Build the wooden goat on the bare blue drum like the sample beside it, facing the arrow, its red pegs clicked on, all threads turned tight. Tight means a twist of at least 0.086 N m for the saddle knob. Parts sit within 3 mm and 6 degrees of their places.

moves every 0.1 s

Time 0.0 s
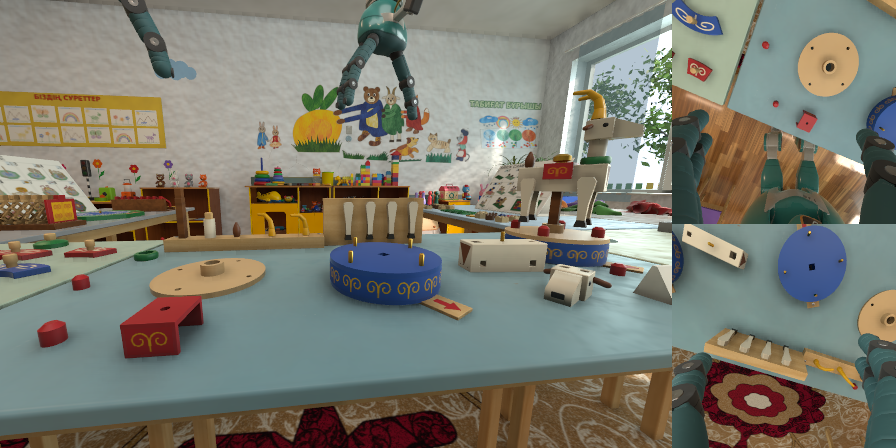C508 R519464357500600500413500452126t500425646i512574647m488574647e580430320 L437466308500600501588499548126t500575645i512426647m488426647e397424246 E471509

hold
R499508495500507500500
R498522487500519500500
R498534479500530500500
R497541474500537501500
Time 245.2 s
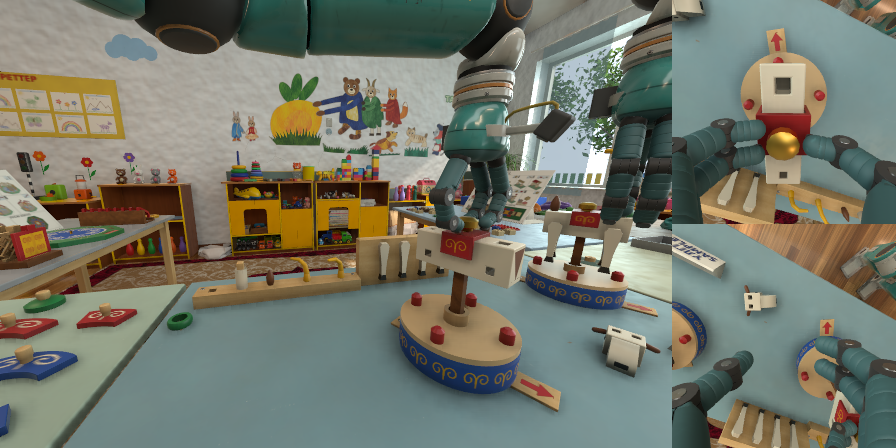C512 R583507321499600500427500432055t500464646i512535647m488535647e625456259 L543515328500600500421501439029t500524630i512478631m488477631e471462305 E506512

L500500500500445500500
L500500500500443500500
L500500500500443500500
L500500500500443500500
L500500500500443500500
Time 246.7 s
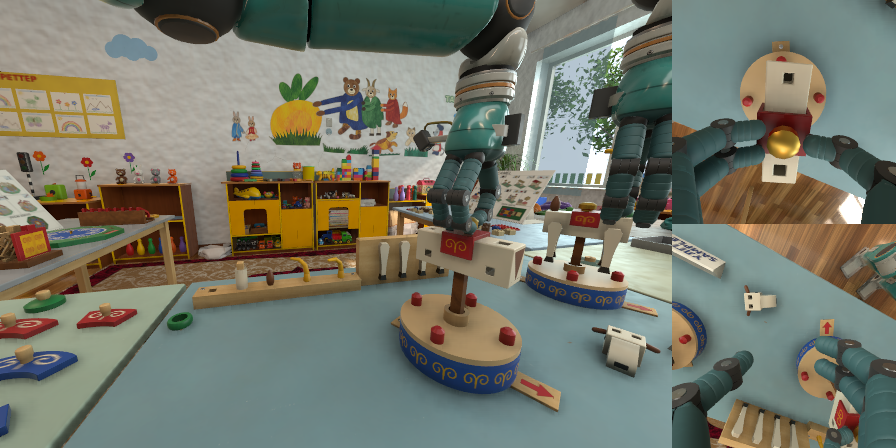C512 R583507321499600500427500432055t500464646i512535647m488535647e625456259 L543515328501600501572499569029t500524630i512478631m488477631e471460305 E506512

L500500500499443500500
L500501500499443500500
L500500500500443500500
L500500500500443500500
L500499501500443500500t500498500
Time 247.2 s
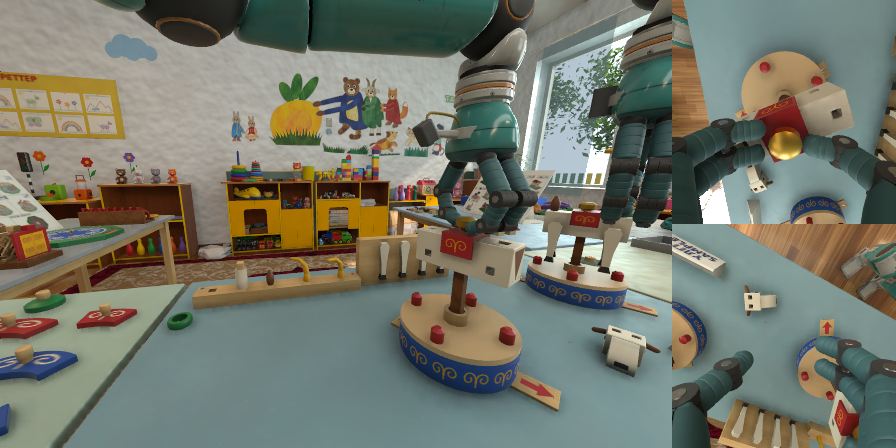C512 R582507321499600500427500432055t500464646i512535647m488535647e625456259 L543515328500600500472500596029t500524630i512478631m488477631e471460305 E506512

L500500501500443500500t500496499i500502499m500502499
L500500500500447500500t500496500i500504500m500504500
L499500500500467500500t500496500i500505500m500505500
Lt500497500i500505500m500505500
L500500500500498500500t500497500i500504500m500505500
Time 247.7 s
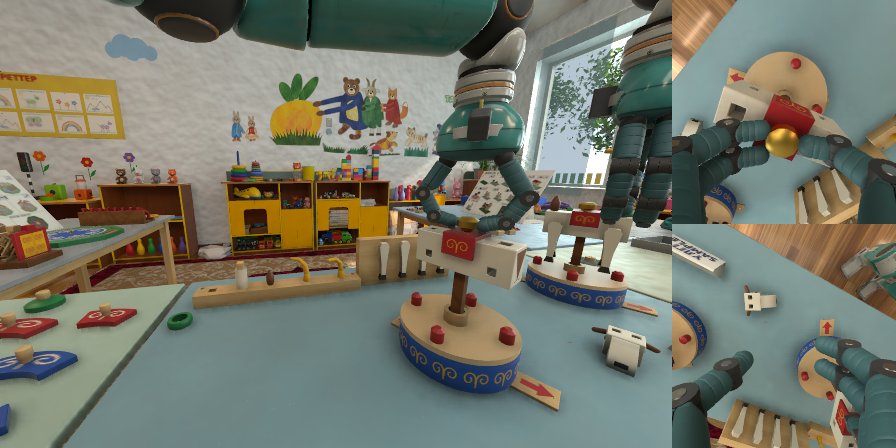C512 R583507321499600500427500432055t500464646i512535647m488535647e625456259 L543515328500600500415500553020t500519630i512482631m488482631e471460305 E506512

Lt500498498i500503499m500503499
Lt500491494i500509495m500507496
L500500500500505500500t500485490i500514492m500512493
L500500500500525500500t500487491i500513493m500510494
L500499500500545500500t500487493i500514494m500509496
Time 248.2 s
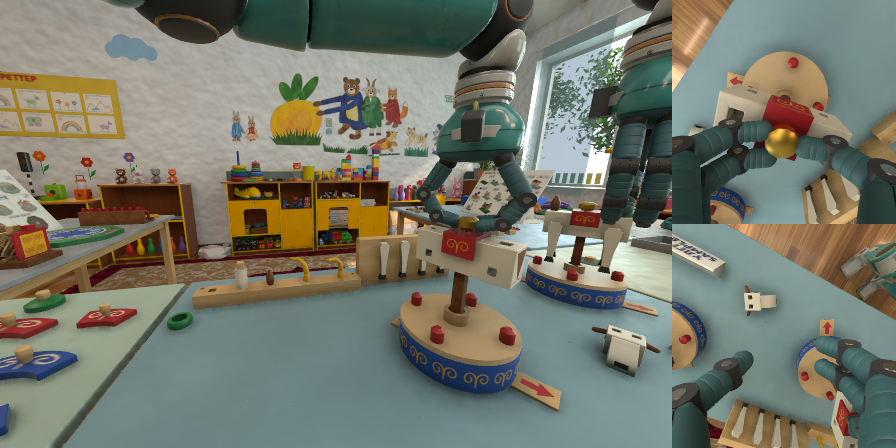C512 R583507321499600500427500432055t500464646i512535647m488535647e625456259 L543515328500600500425500566013t500516628i512483630m488488628e471460305 E506512

L500499500500555500500t500491496i500511496m500504499
L500499499500557500500t500493497i500509497m500503500
L500500499500557500500
L500500500500557500500m500503499
L500500500501557500500t500495497i500508496m500502499
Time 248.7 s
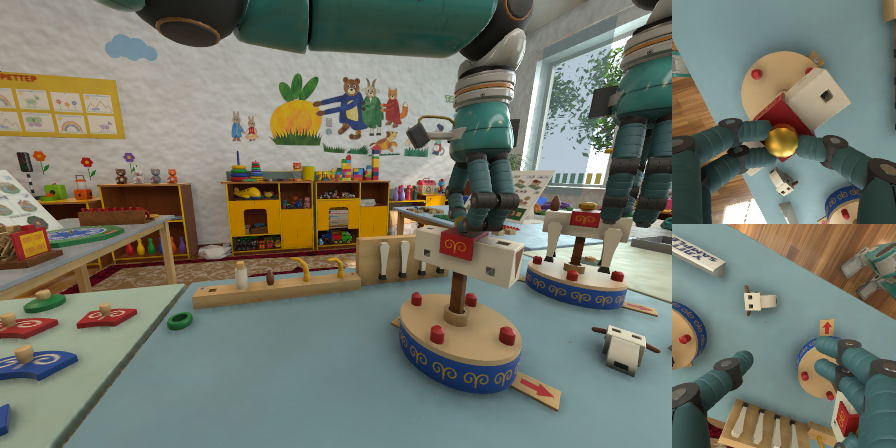C512 R583507321499600500427500432055t500464646i512535647m488535647e625456259 L543515328500600500521500598014t500517629i512483631m488487629e471461305 E506512

L500500500501557500500t500496498i500507497m500501500
L500500500500557500500t500497498m500500501
L500500500500557500500i500506497
L500500500500557500500t500497498
L500500500500557500500i500506498
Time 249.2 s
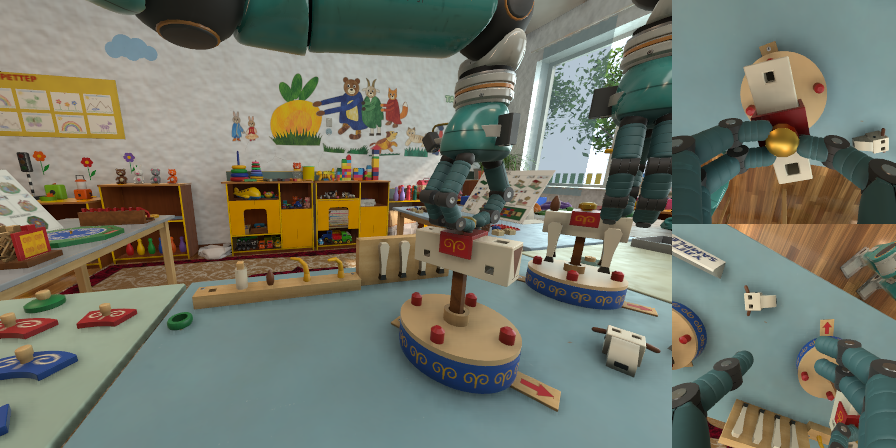C512 R583507321499600500427500432055t500464646i512535647m488535647e625456259 L543515328500600500596500527015t500518629i512483631m488487630e471461305 E506512

L500500500500557500500
L500500500500557500500
L500500500500557500500
L500500500500557500500
L500500500500557500500
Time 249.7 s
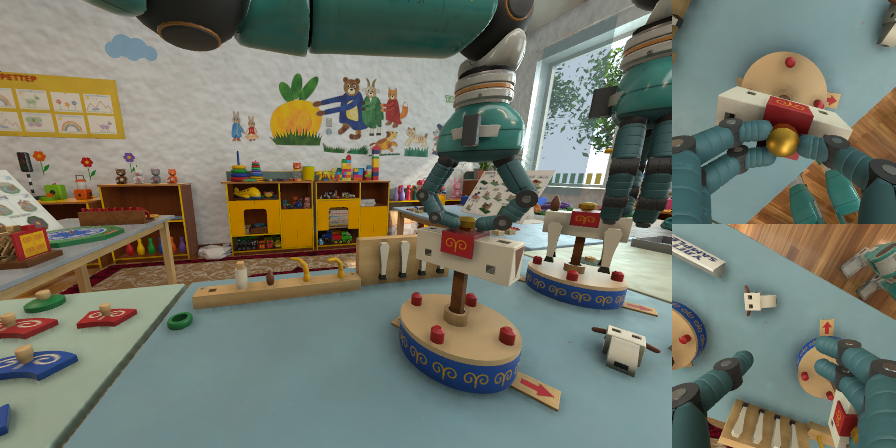C512 R583507321499600500427500432055t500464646i512535647m488535647e625456259 L543515328500600500568500427016t500518629i512483631m488487630e471461305 E506512

L500500500500557500500
L500500500500557500500
L500500500500557500500
L500500500499557500500t500497499m500499500
L500500500499557500500i500506497
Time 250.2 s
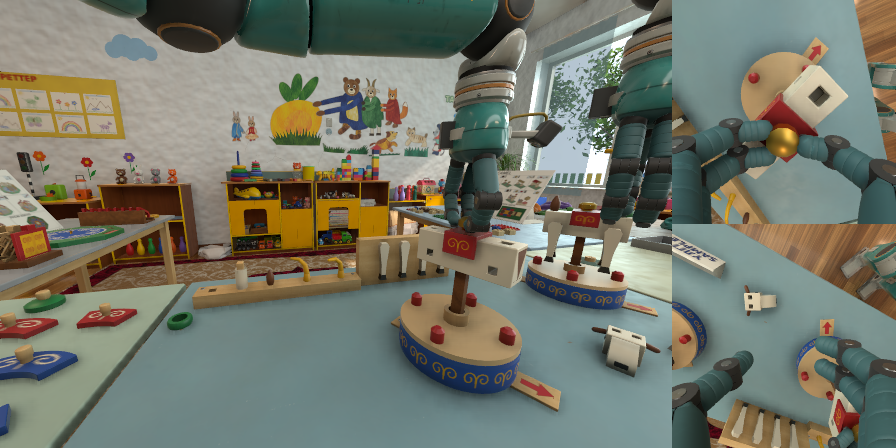C512 R583507321499600500427500432055t500464646i512535647m488535647e625456259 L543515328500600500467500405016t500518629i512483631m488487630e471462305 E506512

L500500500500558500500
L500500500500554500500t500496498
L500500500500533500500m500501500
L500500500500511500500t500495498i500506497
hold
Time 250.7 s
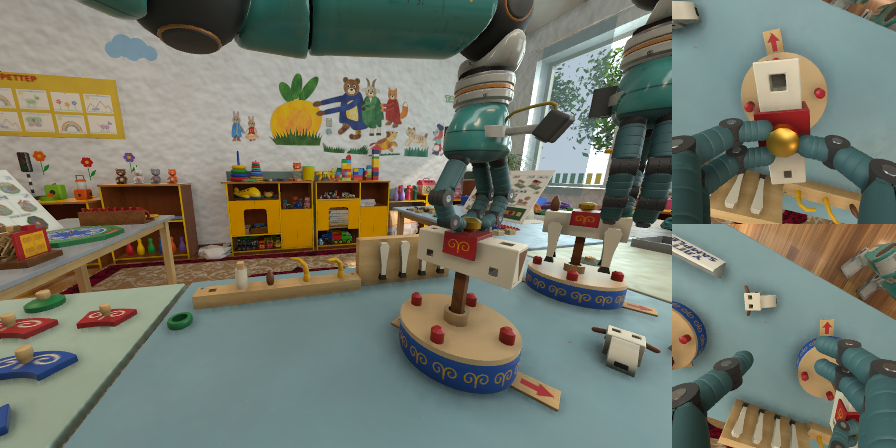C512 R583507321499600500427500432055t500464646i512535647m488535647e625456259 L543515328500600500412500452016t500518629i512483631m488486630e471462305 E506512

Li500507497
Lt500496498i500505497
Lt500499499i500502499
Lt500501500i500499500m500499500
Lt500502500i500498500m500498500
Lt500503500i500497500m500496500
Lt500505500i500496500m500495500
Li500496500m500493500
hold
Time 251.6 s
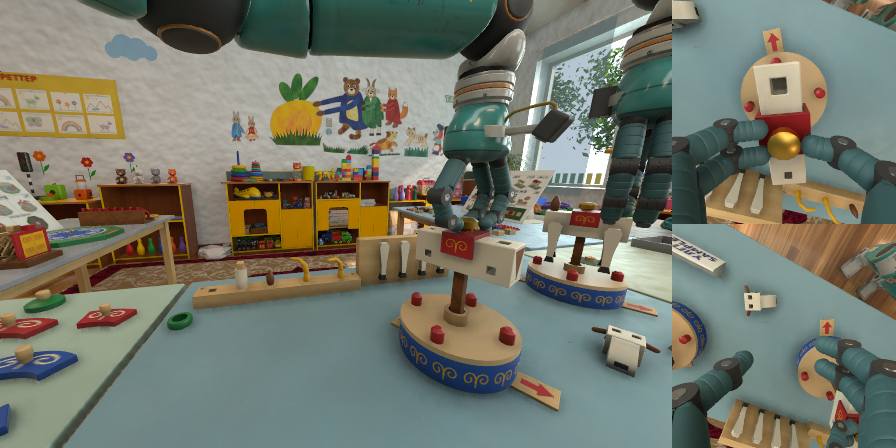C512 R583507321499600500427500432055t500464646i512535647m488535647e625456259 L543515328500600500413500451026t500523629i512479631m488481630e471462305 E506512

Lt500501500
hold
L500500500500496500500
L500500500500476500500
L500500500500455500500
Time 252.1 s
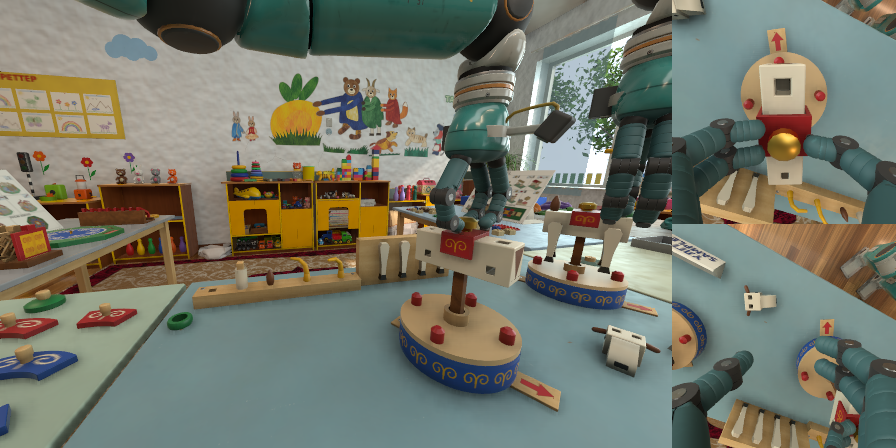C512 R583507321499600500427500432055t500464646i512535647m488535647e625456259 L543515328500600500421500438029t500524629i512477631m488477630e471462305 E506512

L500500500500445500500
L500500500500443500500
L500500499500443500500
L500500499500443500500
L500500500500443499500
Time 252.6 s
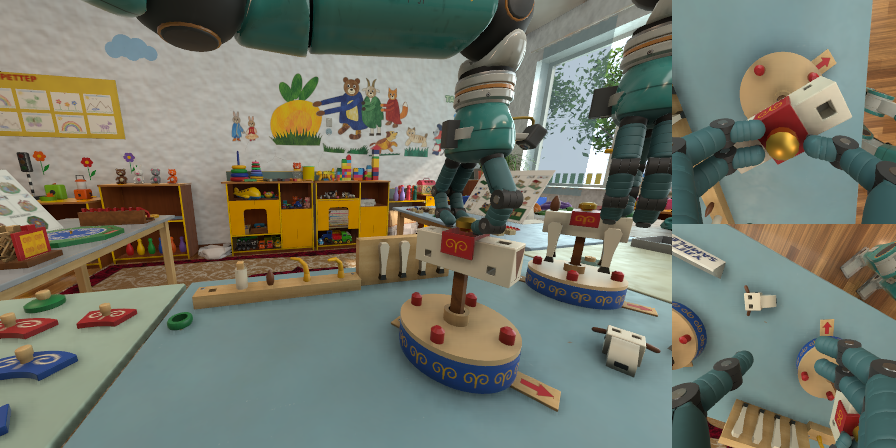C512 R583507321499600500427500432055t500464646i512535647m488535647e625456259 L543515327500600500516500401030t500524629i512477631m488477630e471461305 E506512

L500500500500443499500
L500500500500443500500
L500500500500443500500
L500500500500443500500
L500500500500443500500
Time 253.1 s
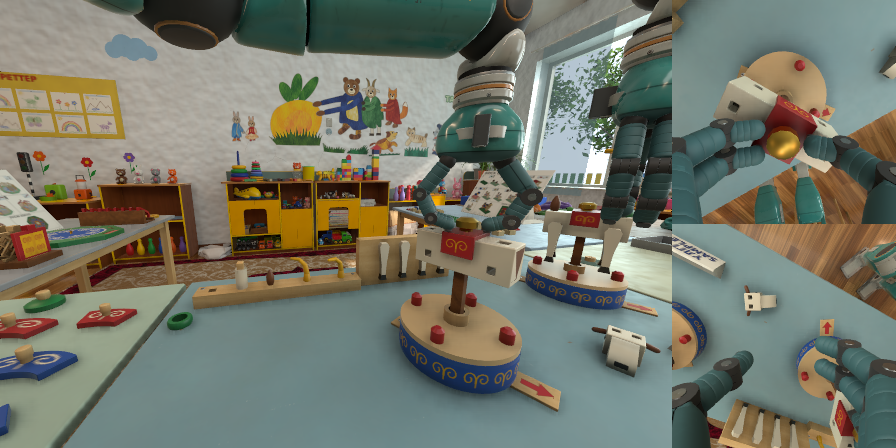C512 R583507321499600500427500432055t500464646i512535647m488535647e625456259 L543516327501600500595499468030t500524629i512477631m488477630e470461305 E506512

L501500500500443500500
L501500500500443500500
L500500500500443500500
L500500500500443500500e501503500
L500500500500443500500
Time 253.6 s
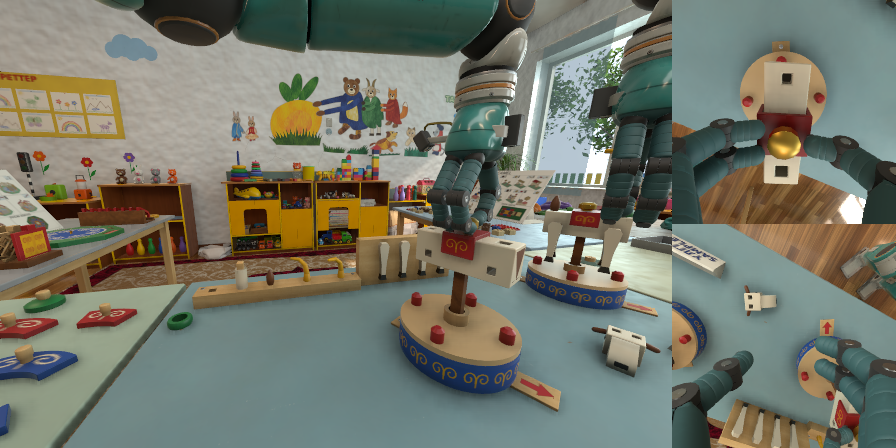C512 R582507321499600500427500432055t500464646i512535647m488535647e625456259 L543515328501600501572499569030t500524629i512477631m488477630e471461305 E506512

L500500501499443500500
L500499501500443500500
L500500500500443500500
L500500500500443500500
L500500501500442500500t500497500i500502500m500502501
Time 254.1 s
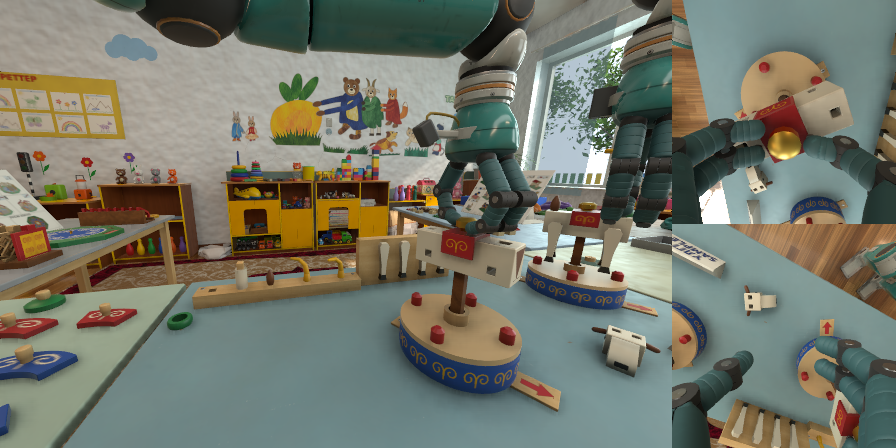C512 R583507321499600500427500432055t500464646i512535647m488535647e625456259 L543515328500600501472500596030t500524629i512477631m488477630e471461305 E506512

L500500500500443500500t500496499i500502499m500501500
L500501500500447500500t500496500i500504500m500503500
L500500500500467500500t500496500i500505500m500505500
L500500500500489500500i500505500
L500500500500498500500t500497500i500505500m500505500
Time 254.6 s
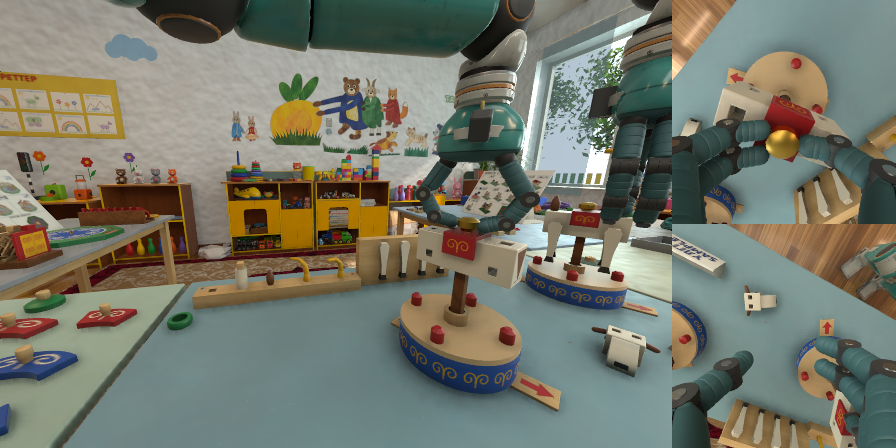C512 R583507321499600500427500432055t500464646i512535647m488535647e625456259 L543515328500600501415500553020t500519629i512482631m488482631e471460305 E506512

Lt500499499i500503499m500502499
Lt500494496i500506497m500505497
Lt500489493i500510494m500508495
Lt500490494i500509495m500507496
L500499500500504500500t500491496i500510496m500507498
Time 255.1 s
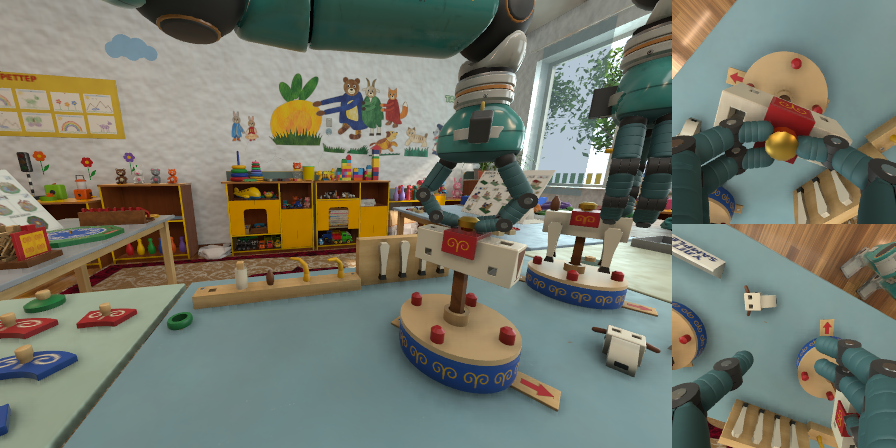C512 R583507321499600500427500432055t500464646i512535647m488535647e625456259 L543516328500600500415500552015t500517628i512484630m488486629e471460305 E506512

L500499500500524500500t500492497i500509497m500506499
L500499500500546500500t500493497i500508497m500505499
L500500499500555500500t500494497i500507497m500504498
L500500499500557500500t500494497m500504498
L500500500500557500500
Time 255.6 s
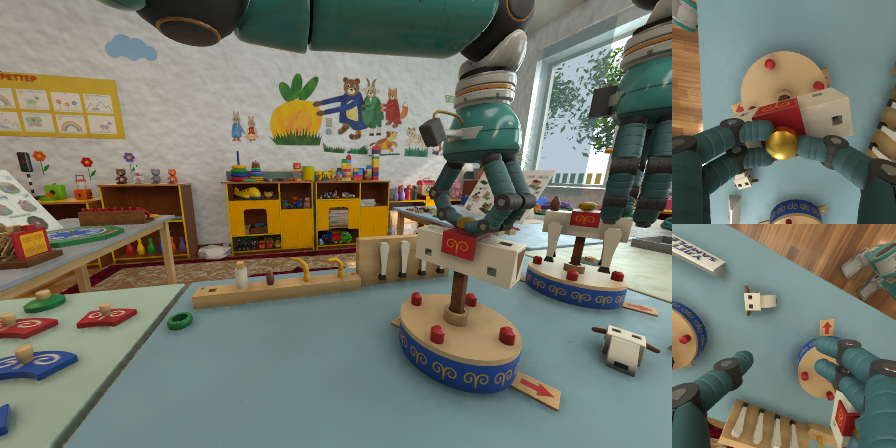C512 R583507321499600500427500432055t500464646i512535647m488535647e625456259 L543516328500600500478500598015t500517629i512484630m488486630e471461305 E506512

L500500500500557500500t500495497i500506497m500503498
L500500499500557500500t500495498m500503499
L500500499500557500500t500496498i500505498
L500500500500557500500m500502499
L500500500500557500500
